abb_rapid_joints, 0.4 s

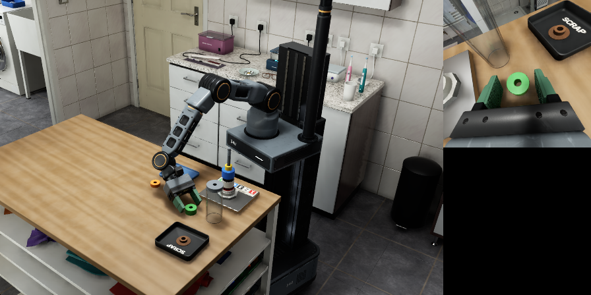R joints -6 61 77 72 65 47, 598 215 31, -1 87 -50, 100 0 -1, 60. Torso joints 551. Base. Camera 1338 1299 1001, -55 -68 -49, -79 62 3
MoveAbsJ [-5.5,61.5,77.1,72.3,64.7,47.5], vmax, fine, tool0;
g_MoveTo 60.4;
Set_torso [551.4];
Set_base [0.0,0.0,0.0];

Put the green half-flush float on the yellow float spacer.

MoveAbsJ [-6.1,62.3,76.3,72.8,64.3,47.4], vmax, fine, tool0;
g_MoveTo 33.4;
